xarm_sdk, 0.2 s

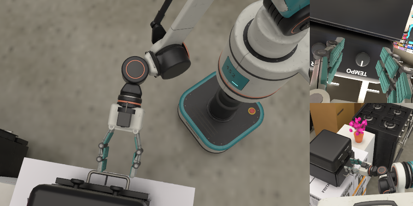R 687 79 1224, 69 68 -24, -70 71 -1, 70. Camera 639 192 1968, -16 -25 -95, -82 58 -1
arm.set_servo_cartesian([687.5, 79.3, 1223.9, -178.4, 76.3, -133.6])
arm.set_gripper_position(494)

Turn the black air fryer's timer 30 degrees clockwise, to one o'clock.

arm.set_servo_cartesian([683.7, 87.0, 1238.9, -178.3, 79.2, -133.3])
